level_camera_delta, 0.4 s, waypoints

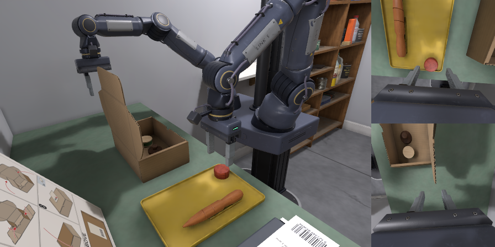R -339 222 786, 2 99 -11, -83 -4 -55, 43. L 74 353 516, 0 100 0, -55 0 84, 67. Base. Camera 1205, -3 43 90, 100 6 0

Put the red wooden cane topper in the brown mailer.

R500500500500500500500 L511540499500500500496 B500500500
